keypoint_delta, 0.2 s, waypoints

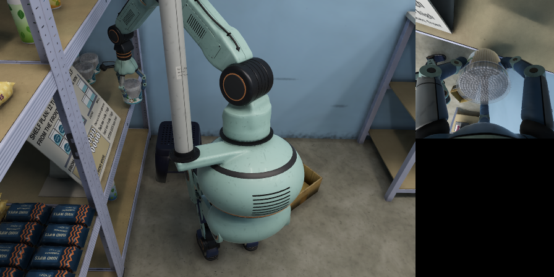R -320 819 1238, -1 100 0, 22 0 98, 79, tips 0 -44 146, 36 20 146, -50 28 146. Base. Camera 1393, 1 66 75, 100 -2 0

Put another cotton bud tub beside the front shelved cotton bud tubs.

R458505525503501516494500487t500508499i483495496m518493499 B500500500
